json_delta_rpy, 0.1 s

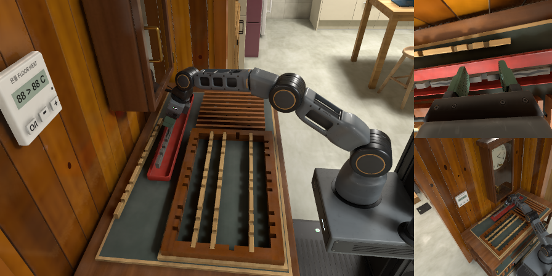R 728 -176 852, 44 1 -90, 1 -100 0, 58. Camera 455 761 1488, 11 -79 -61, -99 -12 -3

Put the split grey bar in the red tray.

{"arm": {"position": {"x": 0.0, "y": 0.0, "z": -4.7}, "grip": 0.51}}
